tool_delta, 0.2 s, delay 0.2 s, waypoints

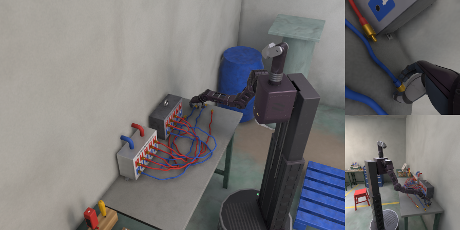R 129 1494 1978, 8 95 30, -90 -7 43, 33, tips 13 17 104, 20 62 105, 5 62 105, -8 34 55, -18 33 50. Base. Camera 1508, -2 62 78, 100 3 0

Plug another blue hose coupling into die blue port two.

R499499501500500500486t500506500i500493500m500491500r500500501l501501499 B500499499
